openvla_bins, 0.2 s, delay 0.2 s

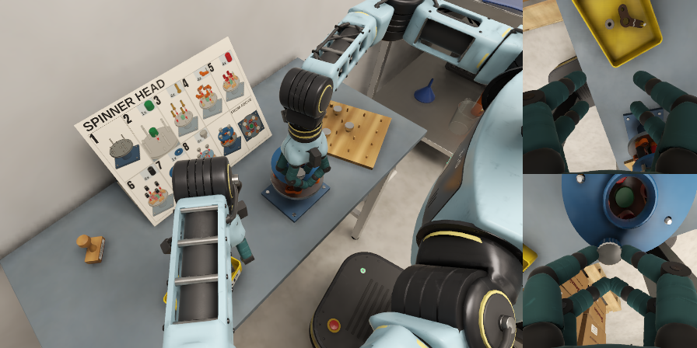R 89 8 688, 8 63 78, 93 -33 18, 18, tips 18 -17 130, 19 17 131, -19 5 126, -19 -5 126. L -63 136 595, 5 56 83, -50 -70 50, 46, tips 19 31 131, 19 -31 131, -19 -32 131, -19 31 131. Base. Camera 739, -5 -56 -82

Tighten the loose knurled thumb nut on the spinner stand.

122 126 130 133 179 204 5 128 128 129 128 128 129 128 128 129 128 128 129 128 128 128 128 128 128 104 128 128 128 128 128 128 128 128 128 128 128 128 128 128 128
